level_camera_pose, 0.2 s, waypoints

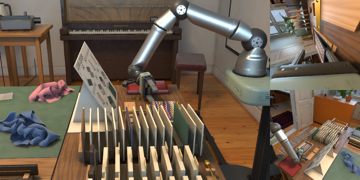R 90 520 1291, 38 28 -88, -2 96 29, 71. Base. Camera 575, 0 35 94, 100 -1 0
R523630573538528412498596529071 B500500500

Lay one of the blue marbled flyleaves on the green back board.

R522630575538528412498596529071
